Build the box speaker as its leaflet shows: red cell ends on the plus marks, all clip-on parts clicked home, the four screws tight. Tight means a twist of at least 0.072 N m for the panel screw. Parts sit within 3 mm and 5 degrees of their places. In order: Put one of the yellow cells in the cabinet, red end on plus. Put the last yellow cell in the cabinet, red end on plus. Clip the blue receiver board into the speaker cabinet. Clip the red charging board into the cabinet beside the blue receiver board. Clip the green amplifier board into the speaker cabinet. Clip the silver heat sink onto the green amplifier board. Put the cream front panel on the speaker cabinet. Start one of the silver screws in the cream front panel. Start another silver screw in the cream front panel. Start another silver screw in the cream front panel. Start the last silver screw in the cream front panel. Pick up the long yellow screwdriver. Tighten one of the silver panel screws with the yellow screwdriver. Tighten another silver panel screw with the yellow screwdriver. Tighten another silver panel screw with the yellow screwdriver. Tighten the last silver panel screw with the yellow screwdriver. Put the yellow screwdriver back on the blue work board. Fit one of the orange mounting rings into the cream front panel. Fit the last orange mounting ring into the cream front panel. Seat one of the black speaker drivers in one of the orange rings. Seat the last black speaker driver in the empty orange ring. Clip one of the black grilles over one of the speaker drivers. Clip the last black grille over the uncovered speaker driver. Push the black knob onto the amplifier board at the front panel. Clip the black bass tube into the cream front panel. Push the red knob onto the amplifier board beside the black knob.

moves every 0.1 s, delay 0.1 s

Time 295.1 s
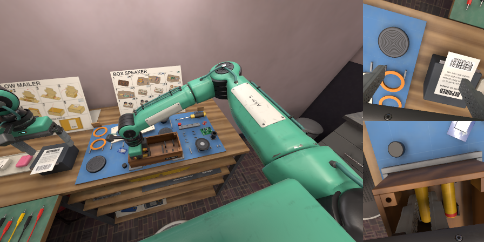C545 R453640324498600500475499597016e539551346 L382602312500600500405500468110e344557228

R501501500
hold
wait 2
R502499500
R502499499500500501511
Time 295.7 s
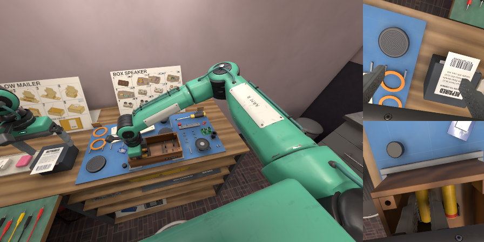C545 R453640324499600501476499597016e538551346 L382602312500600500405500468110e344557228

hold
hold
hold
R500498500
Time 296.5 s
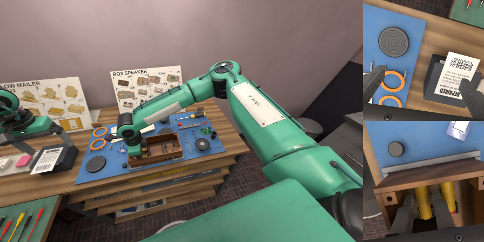C545 R453638324499600500476499597027e538550346 L382602312500600500406500467108e344557228

R505463500 L519506508500472500460e504498516
R511464502 L525509512500461501460
R525473507e524482501 L530510515500454501500
R540483511 L532512515500451500500
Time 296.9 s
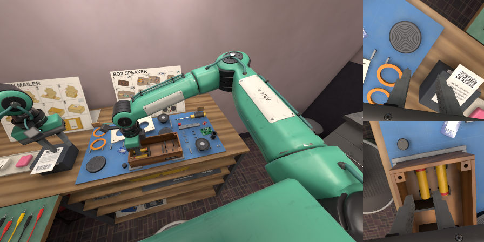C545 R455624324498600501476499597027e543543346 L389605315500600500425500434028e345557234

R550489514 L532512515500450500500
R555490515500500499500 L532512515500450501500
R556490515e556493496 L531512516501449501500
R556490515e556493492 L531512515501449500500
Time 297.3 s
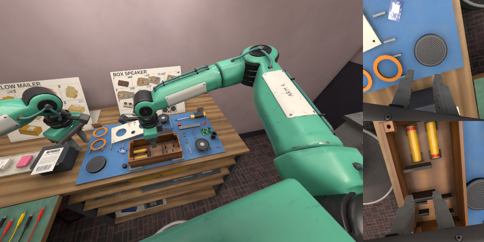C545 R474618330499600501476499597027e563539346 L402611322500600499487499401028e349559246

R555489515 L531511514500450500500
R556489516 L531512515500450500500
R557490516 L531513516500450500500
R557490515e556502478 L530513515500451501500e518506527
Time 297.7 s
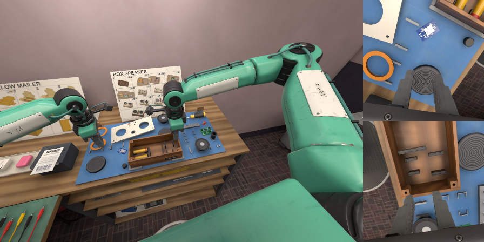C545 R497614337499600501476499597027e588537342 L414616329500600499558499419028e355562258

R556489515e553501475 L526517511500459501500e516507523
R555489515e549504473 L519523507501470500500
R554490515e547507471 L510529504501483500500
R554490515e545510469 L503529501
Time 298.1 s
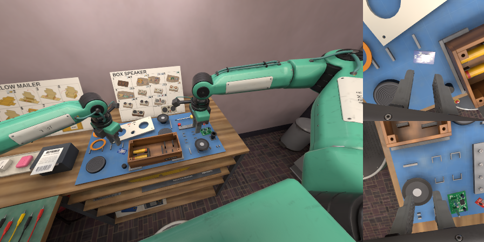C545 R524609345499600501476499597027e618540327 L425626335500600500595500469028e361568268

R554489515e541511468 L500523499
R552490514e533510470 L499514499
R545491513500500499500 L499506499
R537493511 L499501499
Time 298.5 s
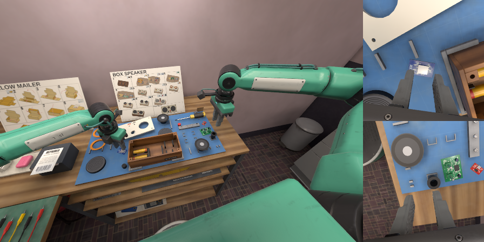C545 R546605352499600500476499597027e634544314 L426635335500600500596500471028e362571268

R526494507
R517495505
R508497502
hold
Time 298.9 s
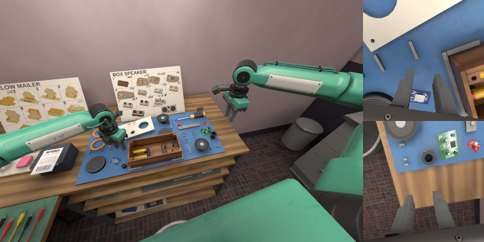C545 R556604355499600500476500597027e638547309 L426635335500600500596500471028e362571268

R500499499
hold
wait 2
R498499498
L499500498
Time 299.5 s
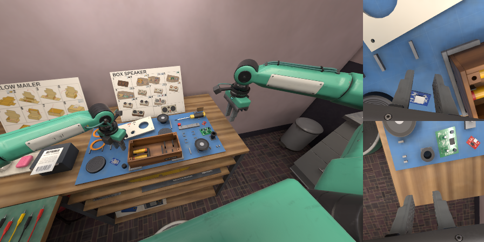C545 R557604355500600500476500597027e638547309 L426635335500600500596500471028e362571268

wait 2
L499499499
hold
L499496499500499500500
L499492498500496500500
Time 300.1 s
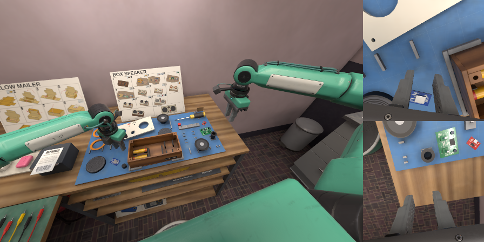C545 R557604355500600500476500597027e638547309 L425635335500600500596500471028e361571268

L499485495500490500500
L499478492500482500500
L498480489500471500500
L496490486500460500500
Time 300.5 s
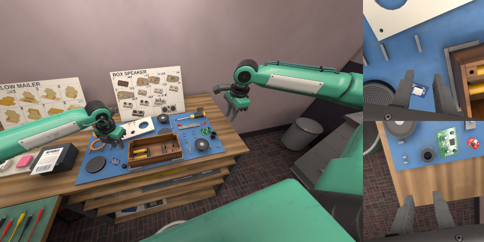C545 R557604355500600500476500597027e638547309 L425629333500600500599500486028e360569266

L495502483500453500500
L495509483500451500500e493507488
L496514483500452500500e494507489
L496515483500452500500e494507489
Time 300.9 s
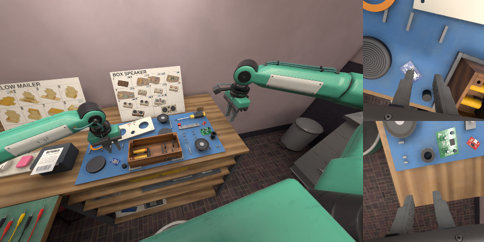C545 R557604355500600500476500597027e638547309 L423629327500600500588500548028e357570262

L496513485500457500500
L497509488500468500500
L499505492500481500500
L499503496499491500500
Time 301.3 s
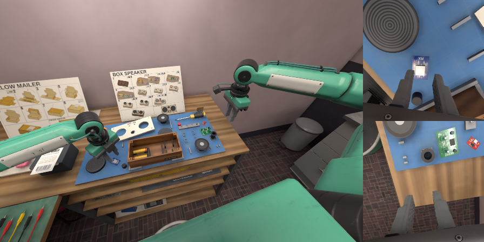C545 R557603355500600500476500597027e638547309 L422634321500600501544499590028e355573257

hold
hold
hold
L500501499
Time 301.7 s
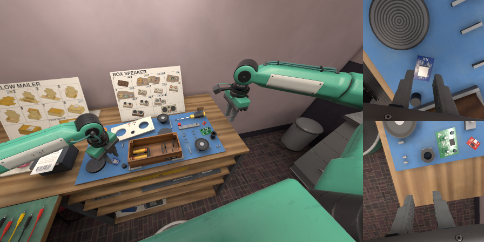C545 R557603355500600500476500597027e638547309 L422635321500600500537500593028e355574256

L500505499
L500510499501501500500
L500513499
L500512498
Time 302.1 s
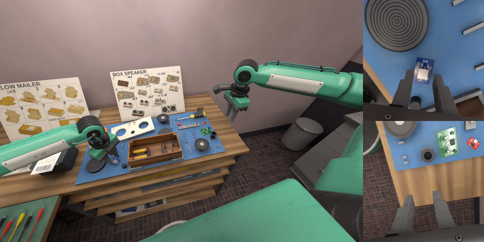C545 R557603355500600500476500597027e638547309 L422639321500600500538499593028e355576256

L500508499
L500503499
hold
L500499499500500500472
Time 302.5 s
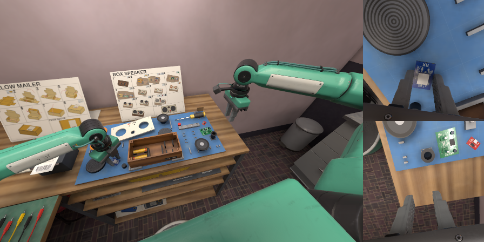C545 R557603355500600500476500597027e638547309 L422642321500600500538499593028e355577256

hold
hold
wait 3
L500495499
L500488499500501500500
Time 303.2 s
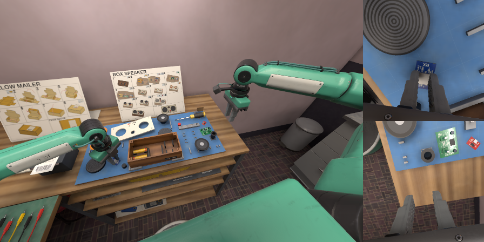C545 R557603355500600500476500597027e638547309 L422642321500600500538500593015e355577256

L503478500500504500500
L507470502500509500500
L517464505500520500500
L527464509500532500500
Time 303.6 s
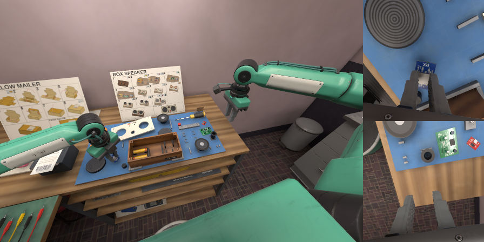C545 R557603355500600500476500597027e638547309 L424631322500600500547500588015e356572260

L536474512500542501500e520485533
L541486514500547500500e527490537
L543494514500550500500
R499499498 L542497514501550499500
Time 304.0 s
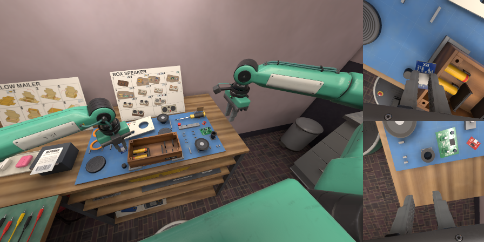C545 R557603355500600500476500597027e638547309 L438622326499600500586501552015e363567271

L542498514501550499500
L542498514500550499500
L543498514500550500500
L543497514501550500500
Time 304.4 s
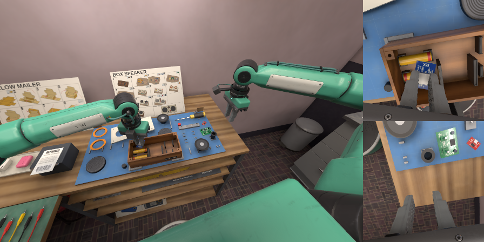C545 R557604355500600500476500597027e638547309 L456622333500600500598500480015e377567284

L542497514501550499500
L540498514500549499500
L537502513500546499500
L532507510501539499500
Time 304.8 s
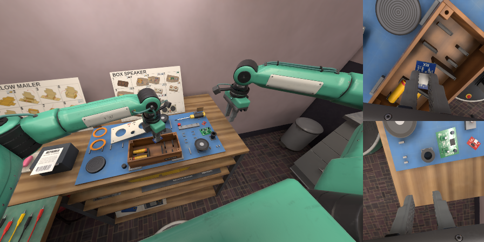C545 R557604355500600500476500597027e638547309 L474621340499600500559500419015e392566295

L519517505501524500500
L507525502501510500500
L501522500
L500515498
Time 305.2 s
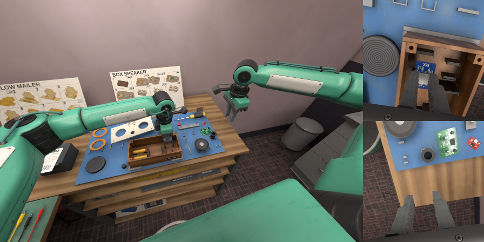C545 R556604355500600500476500597027e638547309 L483630343500600500524500403015e401571299

L499506499
hold
hold
L500499498
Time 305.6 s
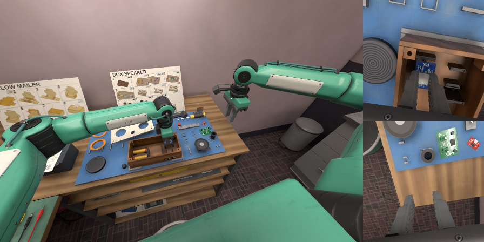C545 R557604355500600500476500597027e638547309 L483632343500600501524501403015e401572299

L500500498
L500503500
L500507501500499500500
L500509500
L500509499
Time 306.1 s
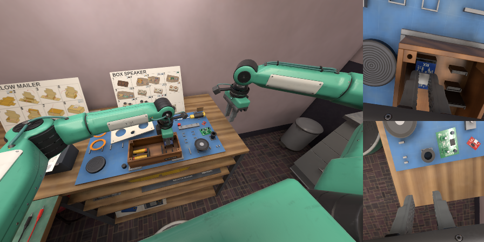C545 R557604355500600500476500597027e638547309 L483635343500600500525500403015e402572299

L499508499
L499509499
hold
hold
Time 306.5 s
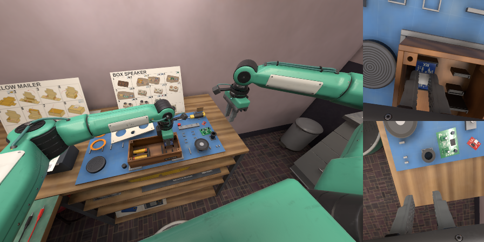C545 R557604355500600500476499597027e638547310 L483636344500600501525501403015e402574300

L500503498
L500499498
L500498498
hold
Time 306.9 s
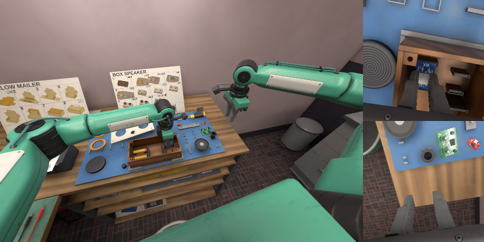C545 R557604355500600500476500597027e638547309 L484636343500600501525501403015e402573299

hold
hold
hold
L500499499499500500510
L500499499499500500507
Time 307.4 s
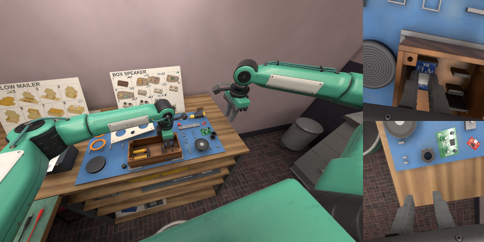C545 R557604355500600500476500597027e638547309 L483636343499600501525501403015e402573299

hold
hold
R499499500500501500507
R497502502500506500500 L499494498
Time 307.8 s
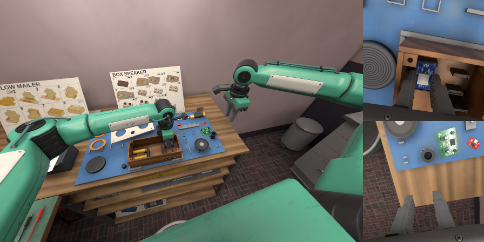C545 R557604355500600500476500597034e638547309 L484636344499600500525500403022e402573299

R495506505500514500500 L499486498
R491512511500527500500 L499475499
R488517517500538500500e485495517 L497467499
R486521520500544500500 L486468496
